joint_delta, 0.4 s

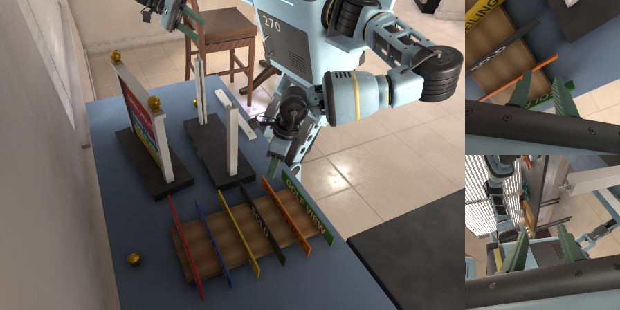R joints 104 41 -75 99 -34 68 -162, 420 -41 345, -42 82 -40, 26 -31 -91, 44. L joints 116 73 -112 115 76 -66 -12, 447 387 102, 20 0 -98, -83 -54 -17, 33. Torso joints 456. Base. Camera 898 827 761, -41 -59 -70, -82 57 0

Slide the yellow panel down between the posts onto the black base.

R497500499499500500498500 L522498487397568446297500 T502 B500500500
